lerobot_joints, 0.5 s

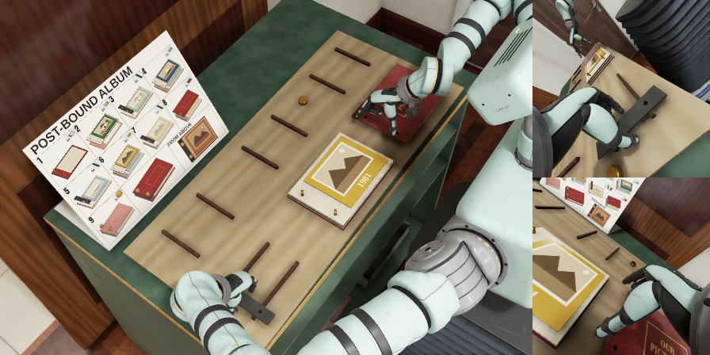R joints 76 73 -83 141 56 -77 127, 411 -143 78, 0 24 -97, 100 0 0, 57, tips 13 -8 104, 13 87 105, 6 36 62. L joints 46 89 -60 96 150 -70 -72, 410 369 24, 0 0 -100, 1 100 0, 27, tips 12 -12 105, 13 -67 105, 5 -36 62. Torso joints 223. Base. Camera -5 711 1226, 38 -42 -82, -80 -60 -6
{"right_j1.pos": 76.2, "right_j2.pos": 73.0, "right_j3.pos": -82.8, "right_j4.pos": 140.9, "right_j5.pos": 55.9, "right_j6.pos": -76.9, "right_j7.pos": 126.6, "right_grip.pos": 71, "right_thumb_x.pos": 13.0, "right_thumb_y.pos": -8.1, "right_thumb_z.pos": 103.9, "right_index_x.pos": 12.6, "right_index_y.pos": 86.7, "right_index_z.pos": 104.6, "right_middle_x.pos": 5.7, "right_middle_y.pos": 36.1, "right_middle_z.pos": 62.0, "left_j1.pos": 46.4, "left_j2.pos": 89.1, "left_j3.pos": -59.8, "left_j4.pos": 96.4, "left_j5.pos": 150.3, "left_j6.pos": -69.7, "left_j7.pos": -71.5, "left_grip.pos": 34, "left_thumb_x.pos": 12.2, "left_thumb_y.pos": -11.8, "left_thumb_z.pos": 104.9, "left_index_x.pos": 12.6, "left_index_y.pos": -66.7, "left_index_z.pos": 105.4, "left_middle_x.pos": 5.0, "left_middle_y.pos": -36.5, "left_middle_z.pos": 62.4, "t1.pos": 222.6, "forward.pos": 0.0, "left.pos": 0.0, "turn_left.pos": 0.0}

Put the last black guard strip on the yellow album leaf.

{"right_j1.pos": 76.2, "right_j2.pos": 73.0, "right_j3.pos": -82.8, "right_j4.pos": 140.9, "right_j5.pos": 55.9, "right_j6.pos": -76.8, "right_j7.pos": 126.6, "right_grip.pos": 71, "right_thumb_x.pos": 13.3, "right_thumb_y.pos": -7.8, "right_thumb_z.pos": 104.5, "right_index_x.pos": 12.7, "right_index_y.pos": 86.8, "right_index_z.pos": 104.7, "right_middle_x.pos": 5.7, "right_middle_y.pos": 36.1, "right_middle_z.pos": 61.9, "left_j1.pos": 46.4, "left_j2.pos": 89.1, "left_j3.pos": -59.8, "left_j4.pos": 96.4, "left_j5.pos": 150.3, "left_j6.pos": -69.7, "left_j7.pos": -71.5, "left_grip.pos": 18, "left_thumb_x.pos": 12.2, "left_thumb_y.pos": -21.8, "left_thumb_z.pos": 105.0, "left_index_x.pos": 12.6, "left_index_y.pos": -58.7, "left_index_z.pos": 105.4, "left_middle_x.pos": 4.8, "left_middle_y.pos": -36.5, "left_middle_z.pos": 62.0, "t1.pos": 222.6, "forward.pos": 0.1, "left.pos": 0.0, "turn_left.pos": 0.0}
